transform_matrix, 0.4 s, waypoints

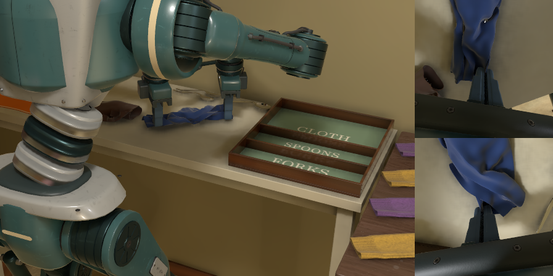R 500 -153 19, 6 2 -100, 90 44 6, 2. L 376 -11 28, 11 7 -99, -76 -63 -13, 2. Base. Camera -886 -650 719, 82 33 -46, 38 -93 1
right matrix: -0.441 0.896 0.059 0.500 0.898 0.440 0.024 -0.153 -0.004 0.064 -0.998 0.019; gripper: 0.002
left matrix: 0.637 -0.763 0.114 0.376 -0.771 -0.634 0.067 -0.011 0.021 -0.131 -0.991 0.028; gripper: 0.002
base: 0.000 0.000 0.000

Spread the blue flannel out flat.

right matrix: -0.384 0.922 0.050 0.491 0.923 0.383 0.026 -0.160 0.004 0.056 -0.998 0.025; gripper: 0.003
left matrix: 0.560 -0.823 0.093 0.378 -0.827 -0.563 -0.006 -0.009 0.057 -0.074 -0.996 0.047; gripper: 0.003
